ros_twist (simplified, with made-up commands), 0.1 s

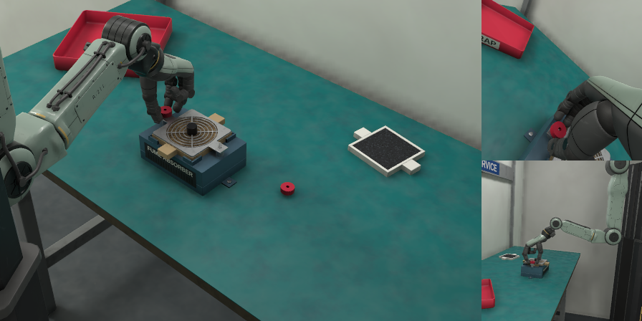R 510 -120 100, 0 1 -100, 95 -33 0, 32, tips 20 31 149, 30 82 150, 8 82 150, -13 49 80. Base. Camera -693 -530 992, 76 16 -63, 21 -98 1

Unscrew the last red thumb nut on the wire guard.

twist: {linear: {x: 0.008, y: 0.001, z: 0.001}, angular: {x: -0.02, y: 0.00, z: -1.04}}
gripper: {position: 0.032}
thumb: {thumb_x: 0.000, thumb_y: 0.000, thumb_z: 0.000}
index: {index_x: 0.000, index_y: 0.000, index_z: 0.000}
middle: {middle_x: 0.000, middle_y: 0.000, middle_z: 0.000}
ring: {ring_x: 0.000, ring_y: 0.000, ring_z: 0.000}
cmd_vel: {linear: {x: 0.000, y: 0.000}, angular: {z: 0.00}}
